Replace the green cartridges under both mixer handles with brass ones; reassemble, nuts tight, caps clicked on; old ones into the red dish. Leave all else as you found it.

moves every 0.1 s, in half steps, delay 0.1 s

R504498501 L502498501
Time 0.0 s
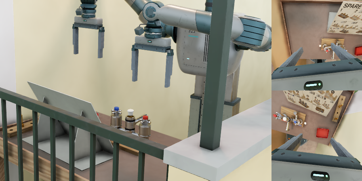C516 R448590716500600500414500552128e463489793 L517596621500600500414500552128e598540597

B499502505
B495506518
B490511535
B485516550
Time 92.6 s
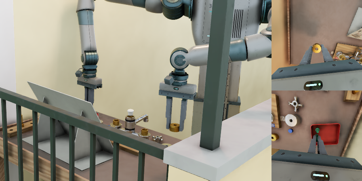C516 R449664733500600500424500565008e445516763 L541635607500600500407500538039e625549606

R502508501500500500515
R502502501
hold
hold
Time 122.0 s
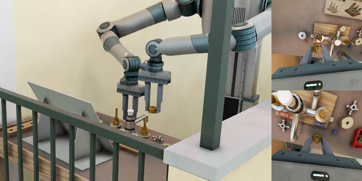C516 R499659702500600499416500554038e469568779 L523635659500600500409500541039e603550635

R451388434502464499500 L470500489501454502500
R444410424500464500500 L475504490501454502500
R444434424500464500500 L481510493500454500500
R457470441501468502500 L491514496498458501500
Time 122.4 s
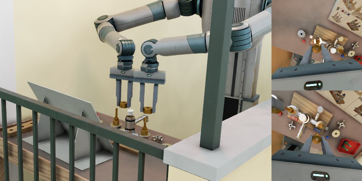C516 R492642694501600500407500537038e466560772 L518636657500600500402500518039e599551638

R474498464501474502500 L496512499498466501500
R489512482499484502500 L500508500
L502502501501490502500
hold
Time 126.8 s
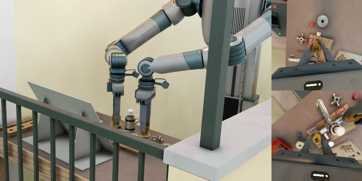C516 R484655684501600500514500401038e482592769 L516655657501600500468500405048e598565646

R504500501500632500500 L504498501500360500500
R504500501500598500500 L502498501500360500500
R504500501500558500510e511512493 L502498501498358501500
L502498501500358500500
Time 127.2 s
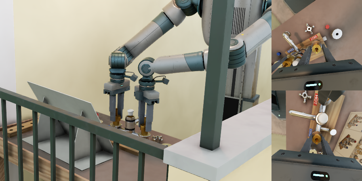C516 R484655684500600500439500421038e489600768 L516655657500600501549500413048e598568646

R502498501501502502500 L502498501500358500500
R502494501500456500500 L502498501500360500500
R502494499500410500500 L504498501500360500500e500528516
R502494499500376500500 L504498501500360500500
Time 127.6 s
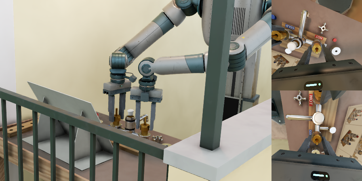C516 R485655684500600500432500427048e488599768 L516655657500600501599500488048e599571647

R501496502500364500500 L504498501500366500500
R502496501500360500500 L502498501500402500500
R502496501500360500500 L502498501499442498478
R502496501500360500500
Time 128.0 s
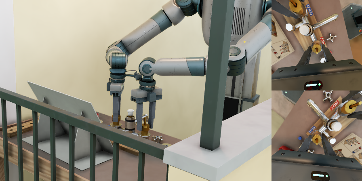C516 R485655684500600500501500400048e482591768 L516655657500600501580500560048e601576649

R502498501499360498500 L504498501500500500500
R502498501499358498500 L502498501500546500500
R502498501500358500500 L502498501498590501500
R502496499500360500500 L502498501498624501500
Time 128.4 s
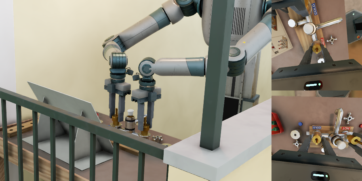C516 R485655684500600501567500426048e477585768 L516655657500600501575500566039e600576650

R502496499500360500500 L502498501500638500500
R502498501500360500500 L502498501500640500500
R502498501500358500500 L504498501500640500500
R502498501500358500500 L504498501500640500500
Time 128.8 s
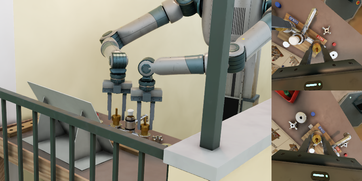C516 R484655684500600500599500510048e474579767 L516655657501600500600499492039e599572648

R504496501499360498500 L504498501500642500500
R502496501500360500500 L504498501500642500500
R502496501500360500500 L504498501500642500500
R502498501500358500500 L504498501500642500500
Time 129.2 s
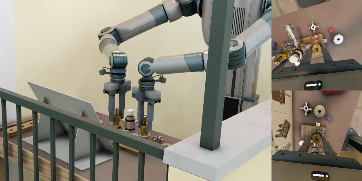C516 R485655684500600500567500574048e472574767 L516655657501600500569500428039e598568647

R504498499502358499500 L504498501500640500500
R502498501502360499500 L504498501500640500500
R502496499500360500500 L504498501500640500500
R502496501500360500500 L504498501500642500500
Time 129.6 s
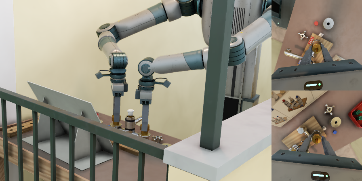C516 R484655684500600500480500598048e470570766 L516655657500600500482500402039e598565646

R502496501500366500500 L504498499500642500500
R502498501500402500500 L504498499500642500500
R502498501500442500478 L504498499500640500500
L504498499500640500500
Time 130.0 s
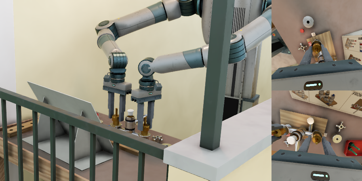C516 R484655684500600500421500562048e468566765 L516655657500600500421500439039e597562645

R502498501501500502500 L504498499500640500500
R502498501500546500500 L504498499500642500500
R502498501500590500500 L504498499500642500500
R502498501500624500500 L504498499500642500500
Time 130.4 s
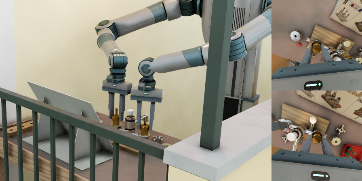C516 R485655684500600500413500550039e468566765 L516655657500600500401500517039e597560644

R502498501500636500500 L502498499500634500500
R502498501500640500500 L502498499500598500500
R502498501500642500500 L502498499500558500510
R502498501500642500500 L502498499500524500509
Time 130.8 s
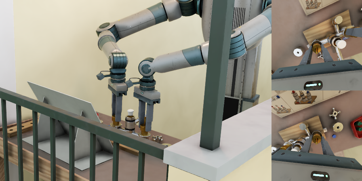C516 R485655684500600500476500597039e470570766 L516655657500600500450499587039e596559644

R502498501500634500500
R502498501500594500500
R502498501500550500500
hold
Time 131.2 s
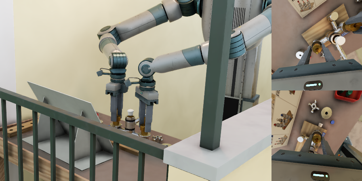C516 R485655684500600500550500587039e471574767 L516655656500600500459499591048e596559645

hold
hold
hold
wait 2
R502498501500546500500 L504496501500454500500
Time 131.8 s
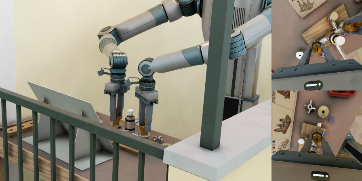C516 R485655684500600500556500583039e472574767 L516655656500600500459499591048e596559645

R502498501500592500500 L504496501500408500500
R502498501500628500500 L504498501500372500500e500516506
R502498501500638500500 L502498501500362500500
R502498501500640500500 L504498501500360500500
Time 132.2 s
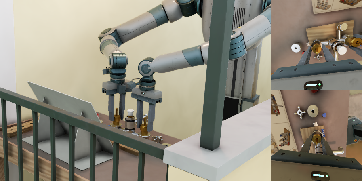C516 R484655684500600500590500544039e473576767 L516655657500600500419500559048e596559645

R502498501500642500500 L504498501500358500500
R502498501500642500500 L504498501500358500500
R502498501500642500500 L504498501500358500500
R503498503500640500500 L502498501500360500500
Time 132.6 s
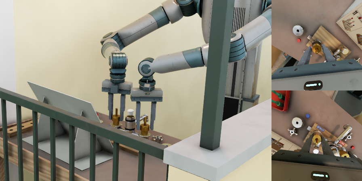C516 R484655684500600500593500463039e475581768 L516655656500600500402500480048e597562645

R504498501500640500500 L502498501500360500500
R504498501500640500500 L502498501500360500500
R504498501500642500500 L504496501498358501500
R504498501500642500500 L504496501500358500500e503522510
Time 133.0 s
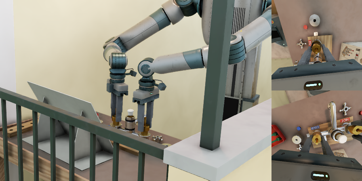C516 R484655684500600500536500407039e479587769 L515655656500600500449500414048e597564645

R504498501500642500500 L504498501500358500500
R504498501500640500500e538550494 L504498501500360500500
R504498501500634500500 L504498501498360501500
R504498501500598500500 L502498501498360501500
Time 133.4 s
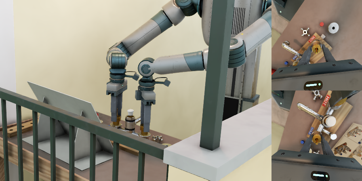C516 R484655684500600500455500411039e484594768 L516655656501600500530500404048e598567646

R504498501500558500510 L502498501500358500500
R504498501500524500509 L502498501500358500500
R502498501500500500500 L502498501500358500500
R502496499500454500500 L502496501500360500500
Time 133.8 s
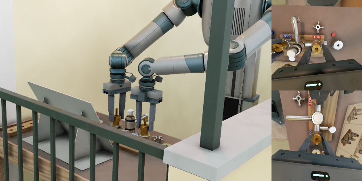C516 R485655684500600500427500432048e488599768 L516655656500600500591500458048e599570647

R502496499500408500500 L504498501500360500500
R502496499498376501500 L502498501498360501500
R502498501500364500500 L504498501498366501500
R502496501498360501500 L502498501500402500500
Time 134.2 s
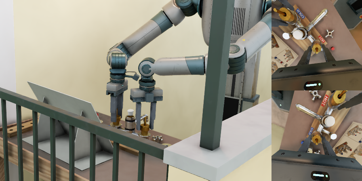C516 R485655684500600500461500408048e485595768 L516655656500600501596500529048e600573648

R502496501500360500500 L504498501500442500478
R502498501500360500500
R502498501500360500500 L502498501500500500500
R502498501500358500500 L502498501500546500500
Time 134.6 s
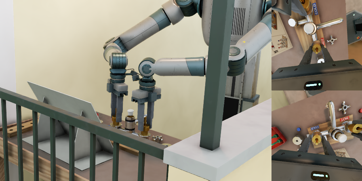C516 R484655684500600500550500414048e479588768 L516655657500600500573500568039e600575649

R502496501500358500500 L502498501500590500500
R502496501500360500500 L502498501500624500500
R502496499499360498500 L502498501500636500500
R502498501500360500500 L502498501500640500500
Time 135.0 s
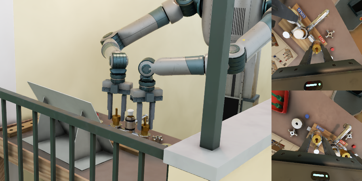C516 R485655684500600500595500469048e475581768 L516655656500600500594500533039e600573648

R502498501500358500500 L502498501500642500500
R504498501500358500500 L504498501500642500500
R502496501502360499500 L504498501500642500500
R502496499500360500500 L504498501500640500500
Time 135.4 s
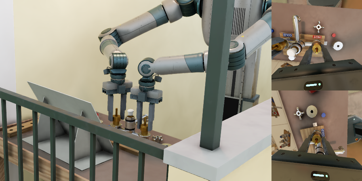C516 R485655684500600500581500559048e472576767 L516655656500600500582500443039e599569647

R502496499500360500500 L504498501500640500500
R504498501500358500500 L504498501500640500500
R504498501500358500500 L504498501500642500500
R502498501500358500500 L504498501500642500500
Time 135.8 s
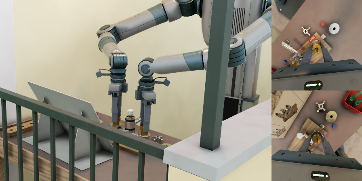C516 R485655684500600500511500599048e470572766 L516655657500600500514500401039e598566646

R502496499500360500500 L504498501500642500500
R502496501500360500500 L504498501500642500500
R502496501500366500500 L504498499500642500500
R502498501501402502500 L504498499500640500500
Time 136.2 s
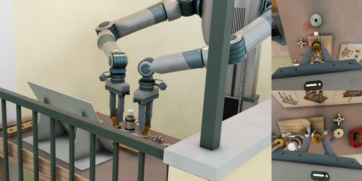C516 R485655684500600500442501581048e469568765 L516655657500600500444500417039e597564645

R502498501501444502478 L504498499500640500500
R504498499500476500500 L504498499500640500500
R502498499500500500500 L504498499500642500500
R502498499500544500500 L504498499500642500500
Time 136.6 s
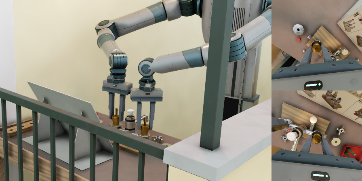C516 R485655684500600500412500548039e468566765 L516655657500600500401500486039e596561645

R502498499500592500500 L504498499500642500500
R502498499500624500500 L502498499500640500500
R502498499500638500500 L502498499500634500500
R502498499500640500500 L502498499500598500500
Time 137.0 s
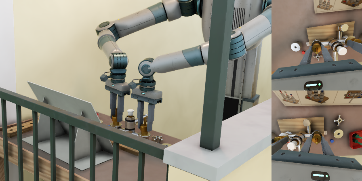C516 R485655684500600500447500585039e469568765 L516655657500600500430500572039e596560644

R502498501500642500500 L502498499500558500510
R502498501500640500500 L502498499500524500509
R502498501500640500500 L502498501500500500500
R502498501500640500500 L503496503500454500500
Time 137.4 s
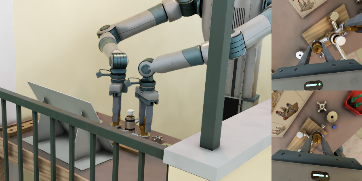C516 R485655684500600500517500598039e471572766 L516655656500600500459500591048e596559645

R502498501500642500500 L503496503500408500500
R502498501500642500500 L502496501500376500500
R502498501498642501500 L504498501500364500500e502518508
R502498501498642501500 L504498501500360500500
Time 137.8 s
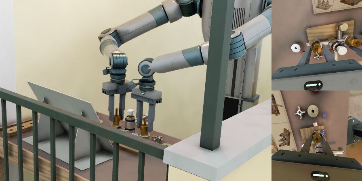C516 R485655683500600501590500544039e473576767 L516655656500600500419500559048e596559645

R503498503500642500500 L504498501500360500500
R503498503500640500500 L502498501500358500500
R503498503498640501500 L504498501498360501500
R503498503500640500500 L504498501498358501500
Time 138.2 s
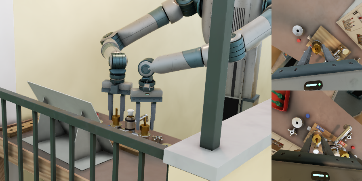C516 R484655683500600500593500463039e475581768 L516655656500600500402500480048e597562645

R505498503500642500500 L505496503500360500500
R505498503500642500500 L502496501501358502500
R505498503500642500500 L502498501500360500500
R505498503500640500500 L504498501500358500500
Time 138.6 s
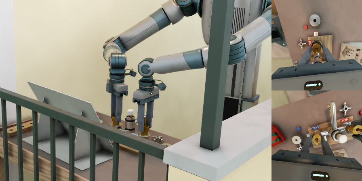C516 R484655684501600500535500406039e479587769 L516655656500600500449500414048e597564645

R504498501500640500500 L504498501500360500500
R504498501500640500500 L502496501498358501500
R504498501501634502500e539548491 L505498503498360501500
R504498501500598500500 L504498501498360501500
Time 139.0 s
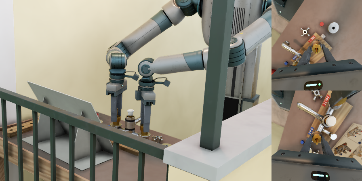C516 R484655684501600500455500411039e484594769 L516655656501600500530500405048e598566646

R504498501500558500510 L502498501500360500500
R504498501500524500509 L502496499500358500500e502524514
L502498501500366500500
L502498501500404500500
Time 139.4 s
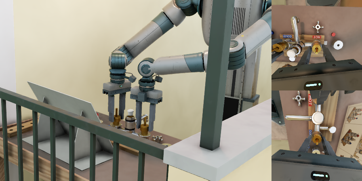C516 R485656684501600500427500432048e488599768 L516655656501600500586500448048e598569647

hold
L504498501
hold
hold
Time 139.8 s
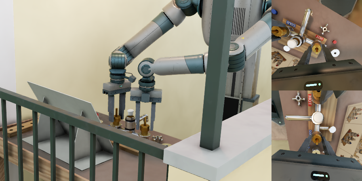C516 R484656684501600500427500432048e488599768 L516655657501600501599500488048e599571648

hold
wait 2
R502496499501454502500 L502498501498454501500
R502496499501408502500 L502498501498408501500
R502496501500372500500 L502498501500372500500
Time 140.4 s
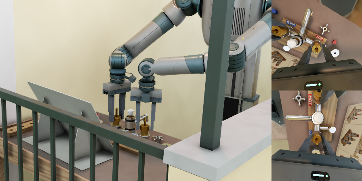C516 R485656684500600500430500428048e487598768 L516655656501600500600499493048e599572648

R503498503500362500500 L502496501500368500500
R502498501500360500500 L504498501500402500500
R502498501500360500500 L503498503500442500478
R504496501500360500500
